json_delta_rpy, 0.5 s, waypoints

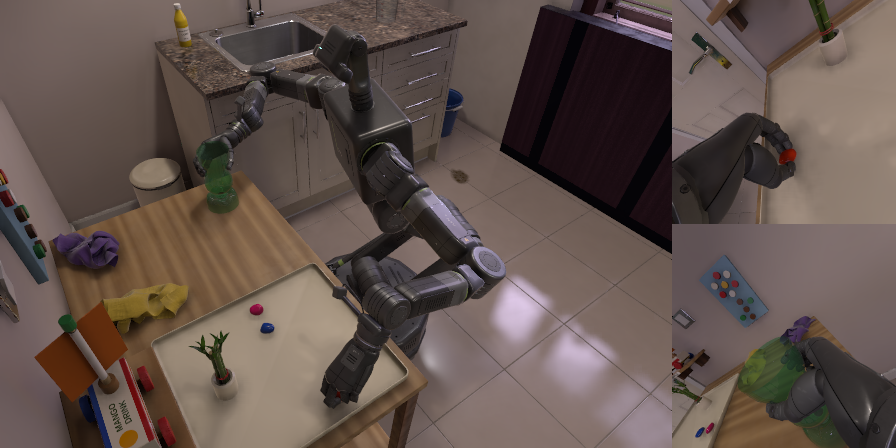R 483 -44 143, 17 94 -28, 98 -17 2, 61, tips 15 8 124, 21 85 126, 4 82 126, -13 87 121, -27 89 109. L 344 652 22, 5 2 -100, -86 -50 -5, 17, tips 15 -31 124, 24 -62 125, 7 -64 125, -10 -41 59, -21 -40 54. Base. Camera 499 1083 921, -23 -69 -68, -95 32 0

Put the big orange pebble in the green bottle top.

{"right": {"position": {"x": -1.8, "y": -1.9, "z": -0.3}, "rotation": {"roll": 0.6, "pitch": -0.3, "yaw": 0.0}, "grip": 0.71, "thumb": {"thumb_x": -0.2, "thumb_y": -4.2, "thumb_z": -0.1}, "index": {"index_x": -0.1, "index_y": 4.5, "index_z": 0.0}, "middle": {"middle_x": 0.0, "middle_y": 3.2, "middle_z": 0.0}, "ring": {"ring_x": 0.1, "ring_y": 4.2, "ring_z": 0.0}, "little": {"little_x": 0.1, "little_y": 3.9, "little_z": -1.4}}, "left": {"position": {"x": 11.9, "y": -58.0, "z": 59.2}, "rotation": {"roll": 0.1, "pitch": 0.4, "yaw": 0.0}, "grip": 0.02, "thumb": {"thumb_x": 1.1, "thumb_y": -9.8, "thumb_z": -2.5}, "index": {"index_x": -0.9, "index_y": 5.5, "index_z": -1.6}, "middle": {"middle_x": -0.1, "middle_y": 4.5, "middle_z": -1.5}, "ring": {"ring_x": 0.0, "ring_y": -1.0, "ring_z": -3.0}, "little": {"little_x": 0.0, "little_y": -1.0, "little_z": -2.0}}, "base": {"forward": 0.0, "left": -0.1, "turn_left": 0.0}}
